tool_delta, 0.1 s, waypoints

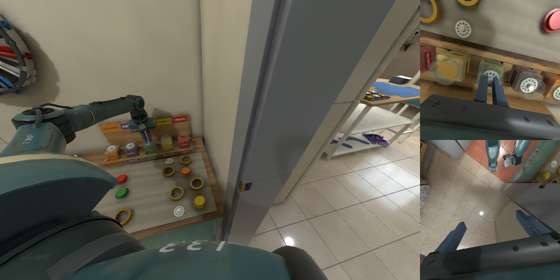R 354 101 86, 0 100 0, -88 0 48, 110. L -322 475 561, -1 100 -1, -97 -1 -24, 11. Base. Head 29 40. Camera 1392, 0 64 76, 100 0 0

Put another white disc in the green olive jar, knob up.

R500500501 L500500506500500499489 B500500500 E496499
